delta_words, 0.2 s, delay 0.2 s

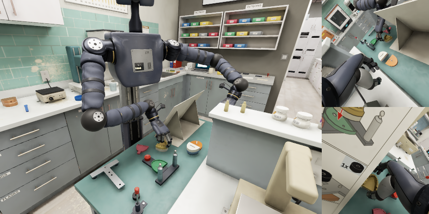R 16 518 704, -1 100 0, 71 1 -70, 63, tips 15 8 124, 24 86 125, 7 86 125, -10 40 66, -21 39 59. L 326 396 737, 0 100 0, 87 0 50, 23, tips 15 -28 124, 24 -66 126, 6 -66 125, -10 -40 66, -21 -39 59. Base. Camera 566, 0 39 92, 100 -1 0

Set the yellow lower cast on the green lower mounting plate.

R down 22 tipaway 0 open 1t500501500i500500500m500500500r500500501l500500500 L close 1t500500500m500500500r500500500l500500499
